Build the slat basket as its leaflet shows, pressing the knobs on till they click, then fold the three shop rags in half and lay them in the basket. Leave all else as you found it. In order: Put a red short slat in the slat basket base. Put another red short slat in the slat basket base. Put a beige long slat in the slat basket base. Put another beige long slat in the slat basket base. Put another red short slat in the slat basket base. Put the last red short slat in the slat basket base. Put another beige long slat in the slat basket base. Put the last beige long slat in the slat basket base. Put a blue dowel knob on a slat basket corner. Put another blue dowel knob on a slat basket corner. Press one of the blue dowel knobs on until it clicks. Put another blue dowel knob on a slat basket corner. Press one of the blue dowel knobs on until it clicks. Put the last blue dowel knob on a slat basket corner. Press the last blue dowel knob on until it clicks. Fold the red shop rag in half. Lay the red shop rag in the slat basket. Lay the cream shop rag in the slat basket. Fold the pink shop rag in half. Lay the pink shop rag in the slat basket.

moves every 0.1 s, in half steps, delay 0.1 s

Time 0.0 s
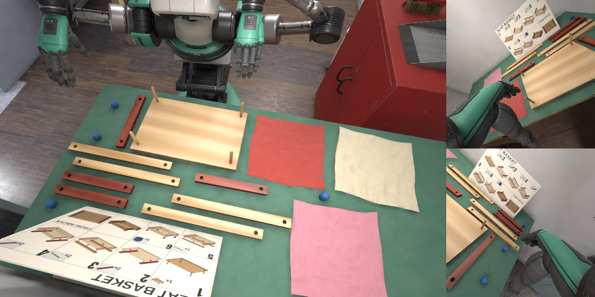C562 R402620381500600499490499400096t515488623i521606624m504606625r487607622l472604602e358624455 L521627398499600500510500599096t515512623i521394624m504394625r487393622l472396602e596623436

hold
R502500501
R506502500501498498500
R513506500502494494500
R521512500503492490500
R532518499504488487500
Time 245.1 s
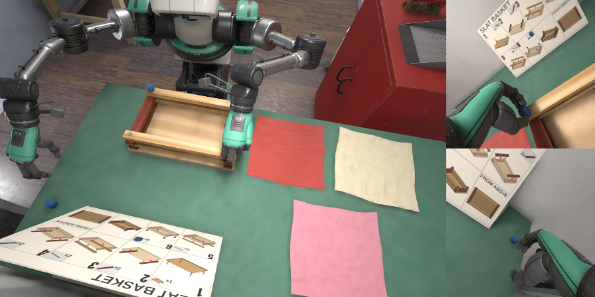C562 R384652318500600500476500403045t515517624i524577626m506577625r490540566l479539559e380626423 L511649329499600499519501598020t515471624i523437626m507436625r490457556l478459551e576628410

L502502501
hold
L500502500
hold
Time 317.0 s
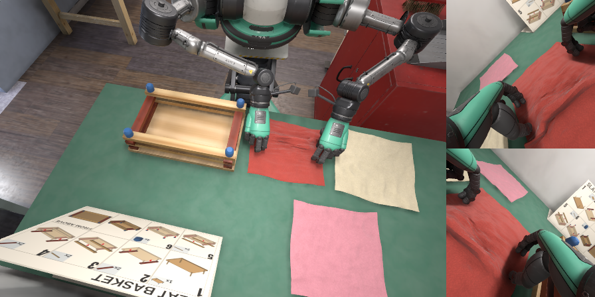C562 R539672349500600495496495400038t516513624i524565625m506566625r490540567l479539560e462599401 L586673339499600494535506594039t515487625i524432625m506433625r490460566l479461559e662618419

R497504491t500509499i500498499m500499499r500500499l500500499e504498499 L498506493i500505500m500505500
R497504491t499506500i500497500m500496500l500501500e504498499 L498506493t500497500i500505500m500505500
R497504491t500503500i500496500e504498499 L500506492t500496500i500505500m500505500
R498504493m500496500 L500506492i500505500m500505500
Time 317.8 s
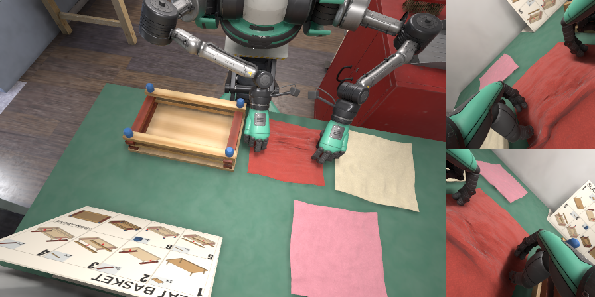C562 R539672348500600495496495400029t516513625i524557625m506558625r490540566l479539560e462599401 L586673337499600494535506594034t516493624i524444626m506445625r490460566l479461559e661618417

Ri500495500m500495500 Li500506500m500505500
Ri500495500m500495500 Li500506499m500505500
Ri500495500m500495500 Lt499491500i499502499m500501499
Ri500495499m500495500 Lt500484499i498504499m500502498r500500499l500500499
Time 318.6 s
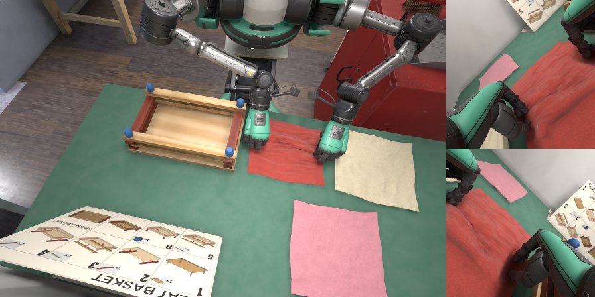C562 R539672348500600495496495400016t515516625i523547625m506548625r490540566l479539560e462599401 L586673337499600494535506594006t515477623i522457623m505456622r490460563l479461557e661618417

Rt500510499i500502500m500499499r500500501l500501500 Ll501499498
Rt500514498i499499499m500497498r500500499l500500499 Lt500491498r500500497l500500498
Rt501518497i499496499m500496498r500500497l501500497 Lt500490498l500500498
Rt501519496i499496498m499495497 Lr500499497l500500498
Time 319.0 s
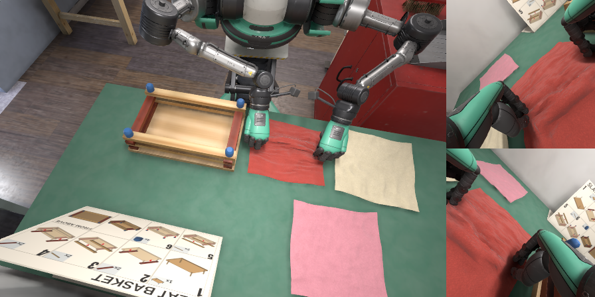C562 R539672348500600495496495400007t515522624i522544623m506545624r490540566l478539559e462599401 L586673337498600494535507594000t516472623i522457623m505458622r490460560l479460554e661618417

Rt501514497r500500497 Ll500499498
Rr500500497l501501498 Lr500499498
Rm500498499l501501498 Lr500499499l500499499
Rr500500497l500500498 Lr500499499l500499499
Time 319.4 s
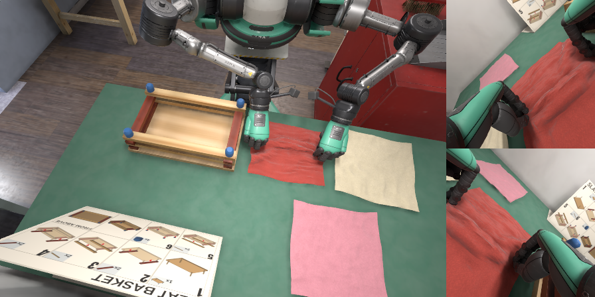C562 R539672347500600495496495400000t515535623i522543623m505542622r490540562l479540556e462599401 L586673337498600494535507593000t516471623i523457623m505458623r490459557l478459552e661618417

Rr500501497l500500498
Rt501508498l500500498 Lr500499499
Rr500501498l500501498 Lr500498499
hold
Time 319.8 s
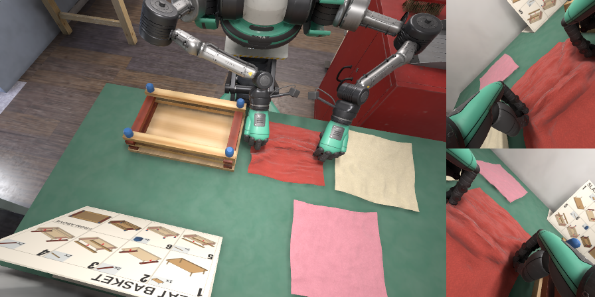C562 R539672347500600495496495400000t516535623i522543623m506542623r490541558l479540553e462599401 L586673337498600494535507593000t516471623i523457623m505458623r490458556l478458551e661618417

Ri499497499r499501499l500501499
Rl500501499
Ri499498499m500499499 Li499501499m500501499r499500501
Rt500506500i500503501m500505501r500500503l501499502 L500504500t500491500i500496501m501495501r500502503l501502502
R500502500t500504501i501510502m501511502r500499504l500499504 Lt499491501i502490502m501489502r500501505l500501505
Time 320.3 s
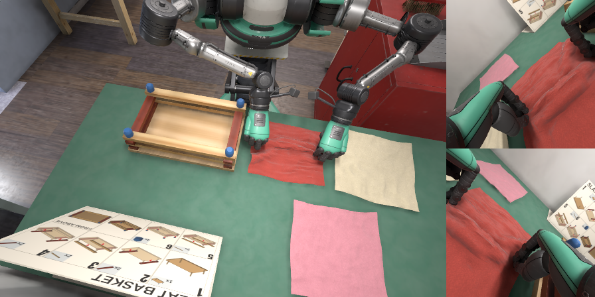C562 R539672347500600495496495400000t515535623i523544623m506542623r490542557l478542551e462599401 L586673337498600494535507594000t516471623i522457623m505458623r490457556l478458551e661618417

Rt500503501i502512503m500512502r500499508l500498505 Li502488503m501488503r500502505l500502505
Ri502511502l500499503 Lt499491500i501487502m501491502r500501504
Rt500502500i501510502 Lt499491499i501492500r500500502l500500502
Ri501508501r500500502l501500502 Lt499490499i501495500r500500502l501500502
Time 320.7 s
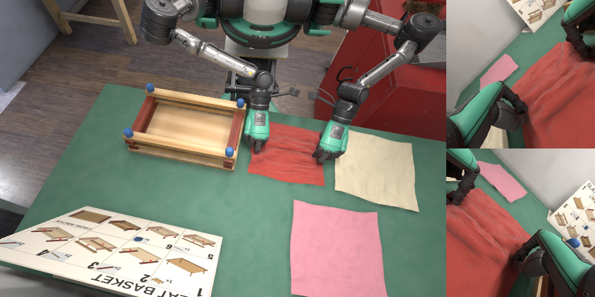C562 R539672348500600495496495400001t515537624i523551626m506555625r490540564l478540556e462599401 L586673337498600494535507594006t515468625i523448626m506446625r490459562l478461556e661618418

Ri501506501 Lt499490498i500499500r500500502
Rt500499500i501507500m500503500 L501506498t500494498i500497500m500497500r500500502l501500502
R500504500i501507500l500500502 L500506500r500500502
R499504502t500498499i500504498m500503500 L501504502t500500498i500497500m500496500
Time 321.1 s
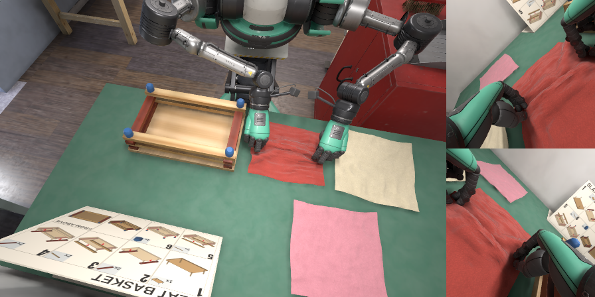C562 R539672348500600495496495400004t515537625i524556627m506556625r490540566l479540558e462599401 L586673337498600494535507594002t515461625i524444626m506444625r490459564l479461558e661618418

R501504504t500496499i500503498m500503500 L503504505t500503499i500497500m500494501r500501501l500500501
R501504504t500494500i500503499m500503500 L503504505t500506500i500496500m500493501
R502502507t500491501i500504500m500504500 L501502504t500508500i500496500m500491501
R502502507t500488501i500505500m500505500 L500502506t500509500i500496500m500491501
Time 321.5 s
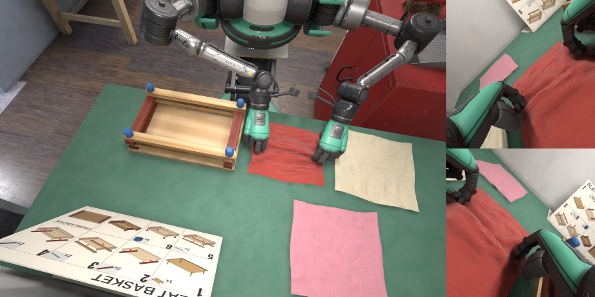C562 R539673348500600495496495400009t515537623i524560625m506560625r490540566l478540560e462599401 L586673338498600493535507593007t515462623i524440625m506441624r490460566l479461560e661618418

R502502507t500487501i500504500m500505500 L502502507t501510500i500496500m500491501
R501502509t500486501i500505500m500505500 L502502507t501510501i500495500m500492500
R503500509t500486501m500504500 L502502507t501510501i500496500m499494500
R503502509t500484501i500505500m500505500 L501502509t500512501i500494500m499493500
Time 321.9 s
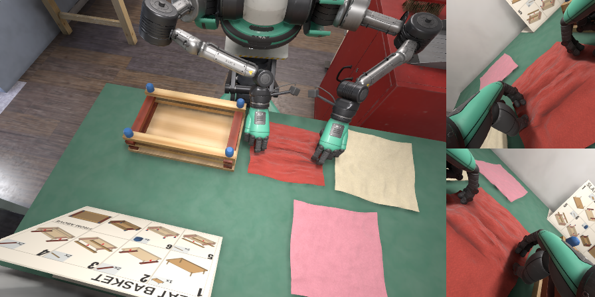C562 R539672349500600495496495400022t515529623i524566625m506566625r490540566l478540560e462599401 L586673339498600493535507593024t515471623i524434625m506430625r490460566l479461560e662618419

R502502507t500486501 L501502509t500512501i500496500m500499500
R501502509t500486501i500505500m500505500 L501502509t500514501i500495500m501500500
R501502509t500487501 L501502509t501513501
R501502509t500486500i500505500m500505500 L501502509t501515501i500495500m500497500
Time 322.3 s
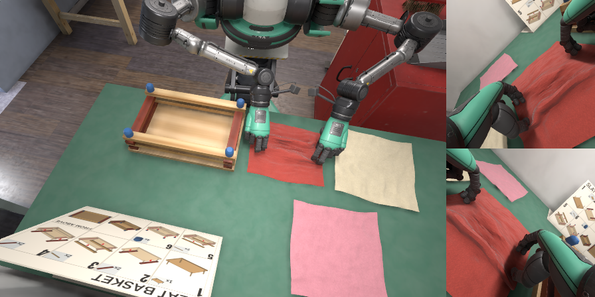C562 R539672351500600495496495400037t515519623i524571625m506571625r490540566l478540560e462599401 L587673340498600493535507593035t515477623i524429625m506426625r490460566l479461560e662618420

R501502509t500488500 L501502509t501514501m500496500
R501502509 L502504507t501513501m500495500
R502502507t500493501 L503504505m500498500
Rt499495501 L503504505t500505501i500501500
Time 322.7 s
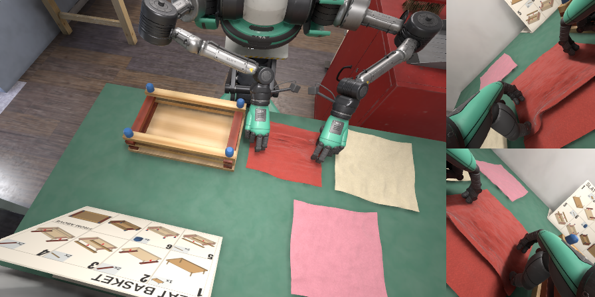C562 R540672352500600495496495400049t515512624i524576625m506576625r490540566l478540560e462598401 L587673341498600493535507593046t515485624i524424625m506423625r490460566l479461560e663618421

Rt499497501 Lt500492500i500504499m500505499r500500499l500500499
Rt499498501 Lt501482498i499508499m500509498r500500497l500500497
R501504502 Lt501476495i499511498m500511497l501500497
Rt500499500 Lt499501500i500496501m500496501r500500501l500500501
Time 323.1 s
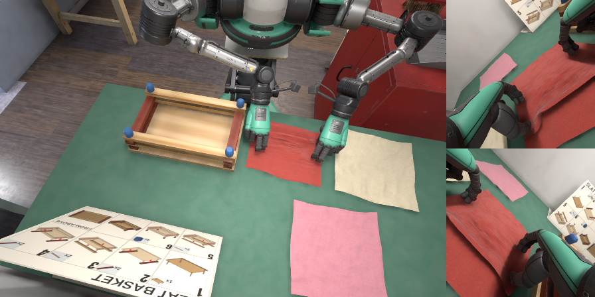C562 R540672352500600495496495400048t515513625i524576625m506576625r490540566l478540560e462598401 L587673342498600494535506594039t515481624i523428625m506427624r490460565l478461559e663618421

Rt500499500 Lt499512502m500493502l500500502
Rt501500500
Rt500501500 Lt500512502r500500501
Rt500501500 Lt500511501
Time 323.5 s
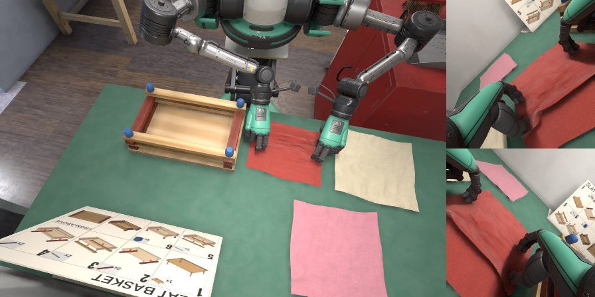C562 R540672352500600495496495400048t515513625i524576625m506576625r490540566l478540560e462598401 L587673342498600493535507593037t515476624i523425626m506424625r490460565l478461559e663618421

Rt500502500 Lt500511501
Rt500503500 Lt500510501
Lt500510501
Rt500504500
Lt500509500
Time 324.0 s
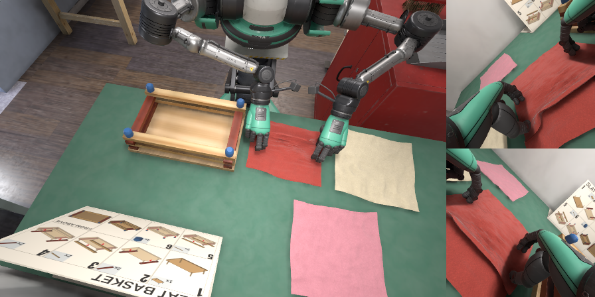C562 R540672353500600495496495400047t515514625i524576625m506576625r490540566l478540560e462598401 L587673342498600493535507593043t515482625i523424626m506424625r490460566l478461559e663618421

Rt501505500 Lt500509500
R500502500 L501502502
R500498500 L501500502
R501494498t501506499i500498500m500498500 L502496501
R501490498t500502499i500499500m500499500 L500492500t501504500
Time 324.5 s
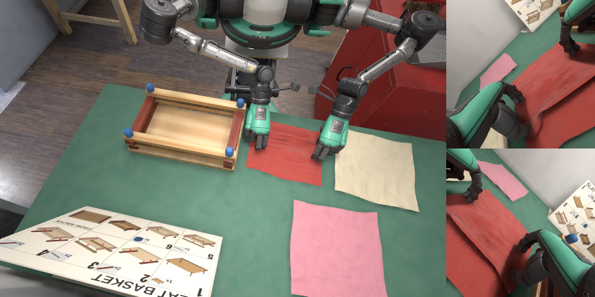C562 R540672353500600495496495400044t515518625i524576625m506576625r490540566l478540560e462598401 L587673342498600494535506593047t515487624i523424626m506424625r490460566l478461559e663618421

R499490502500504500500 L498490499502504501500t500502500
R498494506504506499500 L496494499504506499500t500498500
R500498508505506497500 L497498497505506497500t500494500
R500500508505506497500t500501500i500499500m500499500 L497500497505506497500t500494500
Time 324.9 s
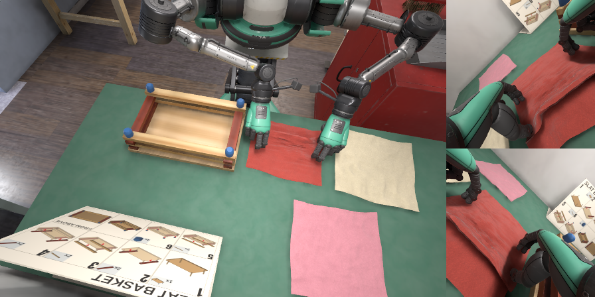C562 R540670353500600497493497400041t515519624i524575625m506575625r490540566l478540560e462598401 L587671342499600496537504593050t515489624i523424626m506424625r490460566l478461559e663618421

R500500508506506500500t500504500i500498500m500498500 L497500497504508499500t500497500i500502500m500501500
R500500508506506500500t500500501i500499500m500499500 L497500497506508500500t500489499i500507499m500506499r500499499l501500499
R500500506504506499500t500506500i499497500m500497500r500500499l501500499 L497502497504506499500t500498500i500499500m500499500r500499500l501500500
R501502504502504499500t500499500i500501500m500501500r501500500l501500500 L498502499504504499500i500497500m500498500
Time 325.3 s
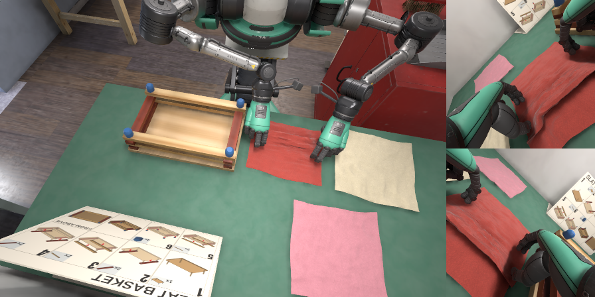C562 R540671355501600501489501401038t515520624i524574625m506574625r490540566l478540560e462598401 L586671341499600500542500591037t515480624i523428625m506427625r490460565l479461559e662618419

R499506504502502499500r501500500e504498499 L500506500502502499500i500496500r500500501l500500501
R499508502r500500501 L500508500e499494498
R499508502 L499510502
R500508500t500499500 L498506499
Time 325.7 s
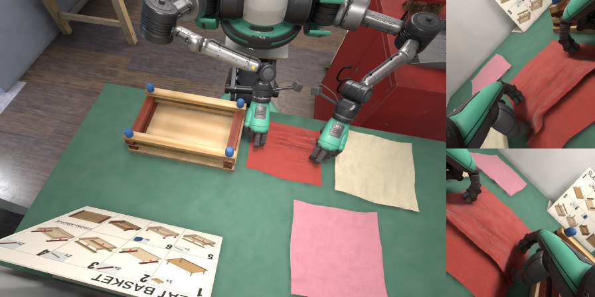C562 R540672356502600502488502401040t515520624i524574625m506575625r490540566l479539559e462598401 L586673341500600501543499590043t515482624i524424625m506424625r490459566l479461560e661617418

R500508500 L499508502
R500506500 L499508502m500500501
hold
Rm500500501
Ri500500501 Li501499501m500499501
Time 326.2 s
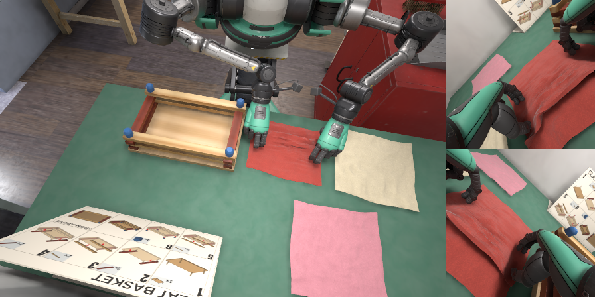C562 R540672356502600502488502401040t515519624i524574625m506574625r490540567l479540560e463598401 L586673341500600500543500590043t515483624i523425625m506425625r490460566l479461560e661617418

hold
Rt500501501i500499501m500498501 Lt500497500i501501501m500501501
Rt500504500i500494500m500495500 Lt500494500i500505500m500505500
Rt500505500i500493500 Li500506500
Rt500506500i500493500m500494500 Lt500495500i500507500m500505500
Ri500497499m500494500 Lt500495500i500507500m500505500
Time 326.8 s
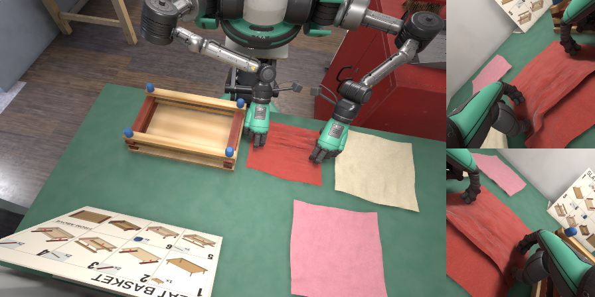C562 R540672355502600501487501401033t515523624i524571626m506571625r490540567l479540560e463598401 L586673340500600500543500590036t515478625i523427626m506427625r490460566l479461560e661617418

Rt500504500m500494500 Lt500495500i500502499m500505500
Rt500505500m500494500 Lt500495500m500505500
Rt500505500i500499500m500499500 Lt500495500m500505500
Rt500505500 Lt500494500i500501500m500503500
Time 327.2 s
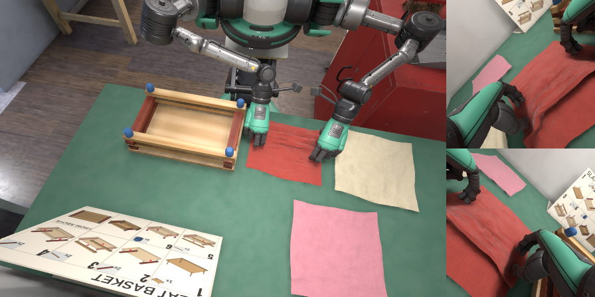C562 R540672355502600501487501401025t515528625i524569625m506568626r490540567l479540560e463598401 L586673341500600500543500590029t515474625i523428625m506432626r490460566l479461560e661617418

Rt500504500m500499499 Lt500494499m500501499
Rt500505500 L501510502t500493499
Rt500505500m500499500 Lt501491498i500503500m500504499
Rt500505500 Lt502476492i499512497m500511496r500500498l500500498
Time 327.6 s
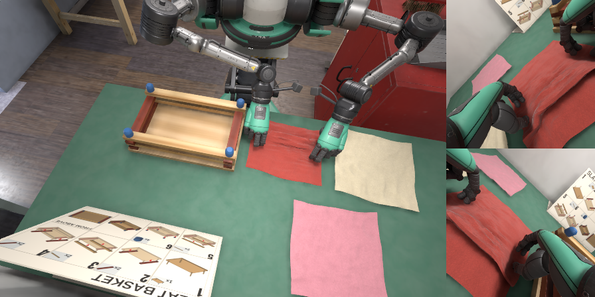C562 R540672355502600501487501401021t515534625i524570626m506569625r490540567l479540560e463598401 L586673341500600500543500590027t515472625i523427626m506432625r490460566l479461560e661617418

Rt500505500 Lt504464483i499519494m499517493r500500497
Rt500505500 Lt504466481i498522493m499517492l501500497
Rt500505500 Lt503478487r500500497
Rt500507500 Lt503479488i498513496m500513495r500500497l501499498
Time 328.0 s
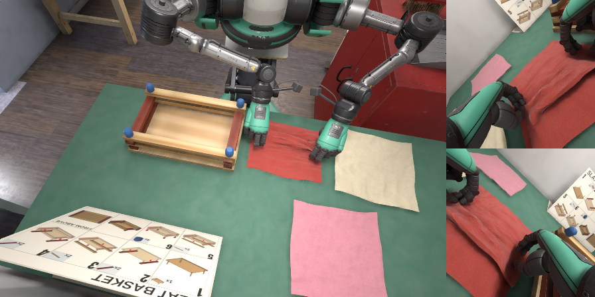C562 R540672355502600501487502401017t515538625i524570626m506569626r490540567l479540560e463598401 L586674341500600501543500590000t517452618i523437623m506441622r490460563l479461557e661617418

Rt500508499 Lt503478488i498514496l500500498
Lt503478487i498515495m499514494r500500497l500500498
Rt501516493i499492498m500493497r500500499l500500499 Lt503477486i498516494m499515493l500500498
Rt503530485i498484496m499485494r500500497l500500497 Lt503476486i498517494m499516493r500500497l500499498
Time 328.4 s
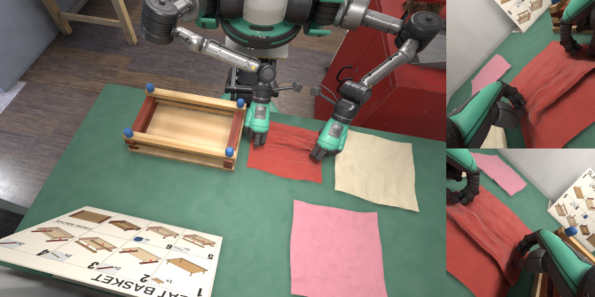C562 R540672356502600502488502401012t515542625i524570626m506569626r490540566l479540560e463598401 L586673341500600501543500590000t517451619i523437624m505442623r491460560l479460555e661617418

Rt506537476i497478493m499480491 Ll500499498
Rt504525483i498483494m499486494r500500497 Lr499499498l500499498
Rt498484507i500501501m501505504r500500502l500499502 Lt503475485i498518493m501515492
Rt498486508i500498501m501503505 Lt503475485m501514493l500499499
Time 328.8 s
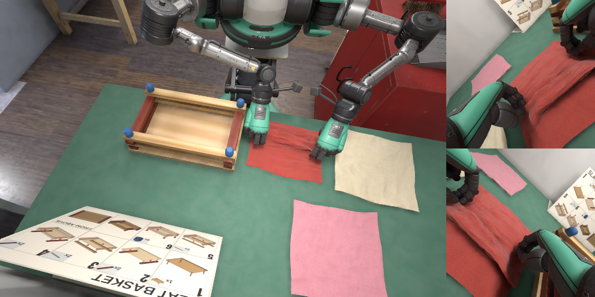C562 R540673355502600502488502401000t517561617i524564624m505556621r490540563l479540557e463598401 L586673341500600501543500590000t518451619i523437624m504445623r490459557l479459552e661617418

Rm501502504 Lr500499499l500499499
Ri500496500m501497501l500500501 Lt500475485i498517494
Rt499499500i500495500m500495500 Lr500499499
Ri500494500m500495500 Lt500476485r500498499
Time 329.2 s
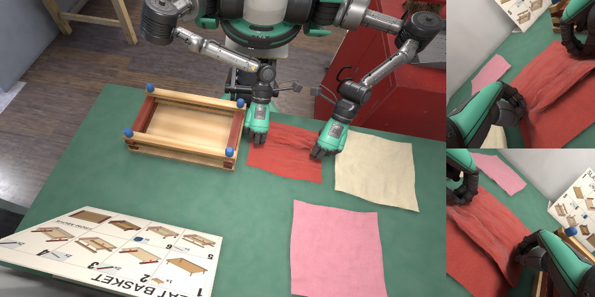C562 R540672355502600501487502401000t515547625i524563626m506558625r490540566l479539559e463598401 L586673341500600501543500590000t521448619i523439624m505454619r490458556l478458551e661617418

Ri500494500m500495500 Lt500476485i498519493m500505498
R500500500500500500500i500498499m500494499 L501500498500500500500t500476485
Rm500494499
Rm500493499 Li497518493
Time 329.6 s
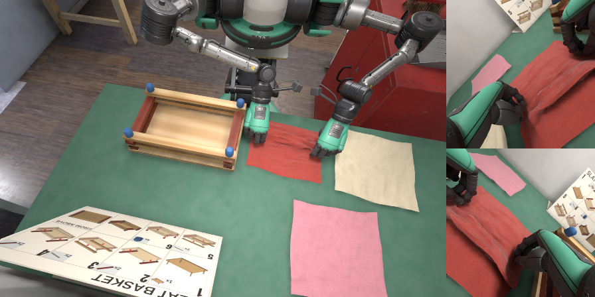C562 R540672355502600501487501401000t515545625i524559626m506554626r490540566l478539560e463598401 L586673341500600501543500590000t519443617i523440624m505459616r490457556l478458551e661617418

Rm500493499
Rt501513496i499495499m499494497
Rt503529488i498487496m498487492r500500497l501501498 L500502500t503482488i498520492
Rt505541477i496481492m497481487
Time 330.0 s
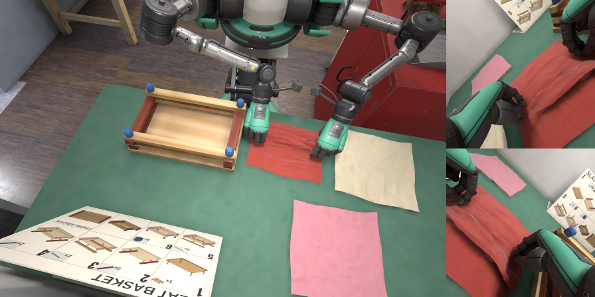C562 R540672355502600501487501401000t516547625i524557625m506552627r490540566l479539559e462598401 L586673341500600501543500590000t516442617i522439625m505459616r490457556l478458551e661617418

Rt505540476i496482492m498480487r500500497l501500497 Lt499516508i502501501m501488509r500503510l501503509
Rt505535477i496481491m499486490r500500497l500500498 Lt499513508i501503501m501490509
Rt506533479m499492495r500500497l500500498 Lt499511506i501504500m502493507
Rr500500497l500500498 Lt498505503i500506500m501500503
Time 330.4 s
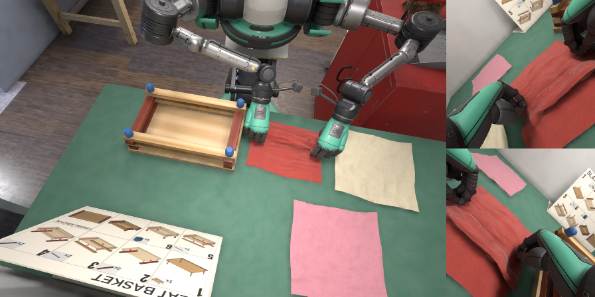C562 R540672355502600501487501401000t515555622i522559625m505541619r490540562l479539556e463598401 L586673341500600500543500590000t517450623i524440626m505452623r490460564l479461559e661617418

Rt506532479r500500497l501501498 Li500507499r500500501
Rl501501498 Li500508499
R500500500r500501497l500501498 Li500509499
Rl500500498 Li499509499m500499501
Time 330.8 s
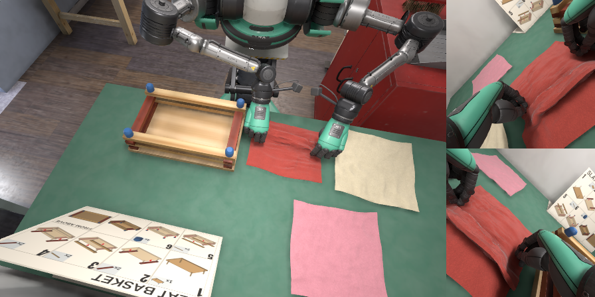C562 R540672355502600501487502401000t515555622i522559625m505541619r490540559l479540554e462598401 L586673340500600500543500590000t517452624i525443627m506454625r490460566l479461560e661617418

Rl500500498 Li498510498
Rr499501499l500501499 Lt500484494i496512495m499506496r500500499l500500499
Rl500501499 Lt502470485i494519492m498513492r500500497l500500497
Rr499501499 Lt504460476i492523488m498517488l501500497
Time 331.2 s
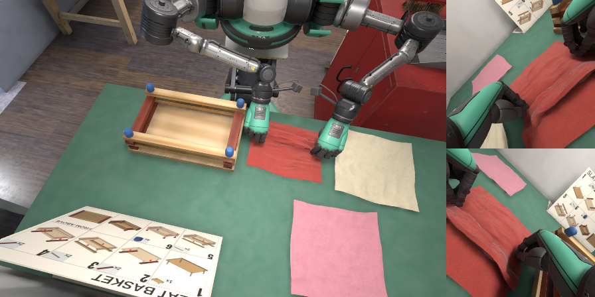C562 R540672355502600501487502401000t515556622i522559625m505541619r490541557l478541551e462598401 L586673341500600500543500590000t516451624i525447626m505456624r490460565l479461559e661617418

Rt505530481i498481491m499494496r500502499 Lt505463478i495522489m498513490r500500497
R500496500t504525485i498483493m500496498 L502500501t504468482i496521490m499508494r500500497l501499497
R500494500t504523487i498485494m500497498 L501496502t504473486i495518492m499505497l500500498
R500492500t502512493i497489496m500501500r500499502l500499501 L499494502t503484492i496512495m500499500r499500500l501500500
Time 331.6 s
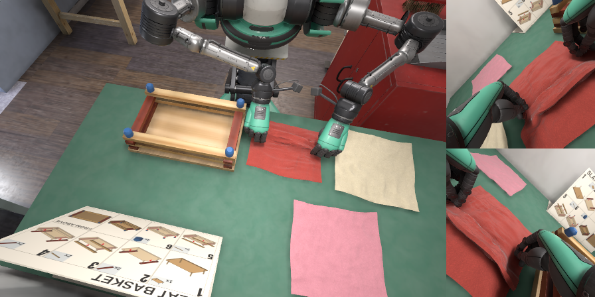C562 R540672355502600501487502401000t515556621i524558625m505541620r490543556l478541551e462598401 L586673341500600501543500590000t515447623i525449626m505461620r490460561l479460556e661617418

R500492500t501495500i499493499m501507503r500498506l501498505 L499492502t501499499i497504498m501494503r500500502l500500502
R500494500t500478503i499501500m501517505r500499506l501497506 Lt500515502i499495500m501484505r500501503l500501503
Rt499478503i500502501m501518506r500499504l501499506 L500496500t500519502i501489501m501481505r500501503l500500502
Rr500500502l500500504 Li501493500r500500502l500500502
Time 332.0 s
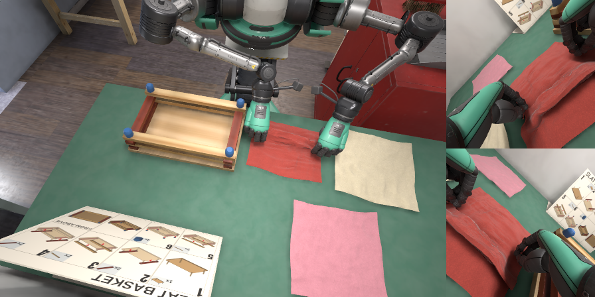C562 R540671355502600501487501401000t517549621i524558625m505546620r490541562l479539556e462598401 L586672341500600501543499590000t516448621i525447626m505458619r490460563l479461558e661617418

Rm500508503r500500502 Li500496500r500500502
Rr500500502 Lt498509502i499500499r500499501l500500501
Rt500497500i499502499m500502500r500500502 Lt498508501i499498500m500497501l500500501
R500498500m501503500 Lt498509501i499497500m500497501
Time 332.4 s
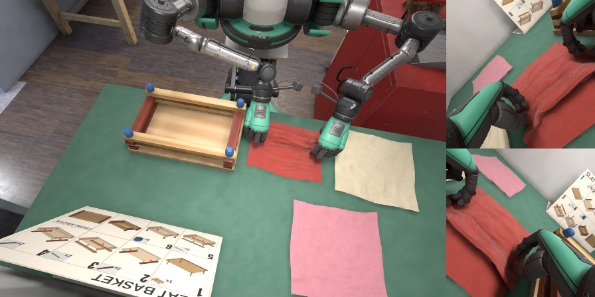C562 R540671355502600501487501401011t515534624i524560626m506560625r490541564l479539559e462598401 L586671341500600501543500590008t516464624i524441625m506441625r490460566l479461559e661617418

Rr500499501 Lt498508500m500497500
Ri500501500r500499501
Rt500497500i500503500m500503500 Lt499505500i500498500m500497500
Rr500500501 L500498500i500497500m500497500
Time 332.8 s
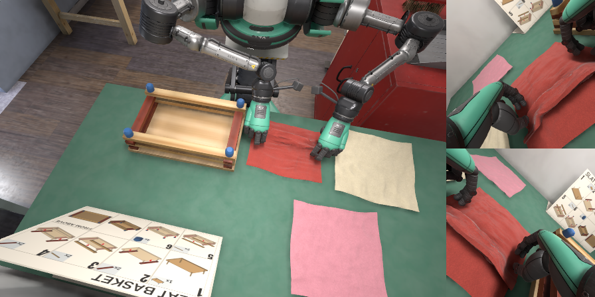C562 R540670355502600501487501401016t515532624i523562625m507563625r490540565l479539559e462598401 L586672341500600501543499590020t514473624i524438626m506438625r490460566l479461560e661617418

hold
Lt501500500
Rt501497500i500503500m500503500 Lt501500500i500497500m500497500
R500498500
L499498502t500499500
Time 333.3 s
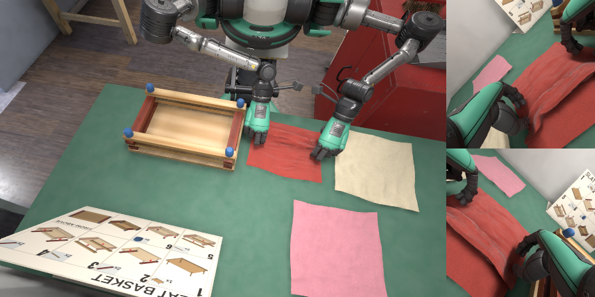C562 R540670355502600501487501401022t515528624i523565625m506566625r490540566l479539559e462598401 L586672341500600501543499590025t515475624i524435626m506435625r490460566l479461560e661617418

Rt500499500
R499498502t500497500i500503500m500503500 L500498500t500502500i500497500m500497500
hold
L500498500
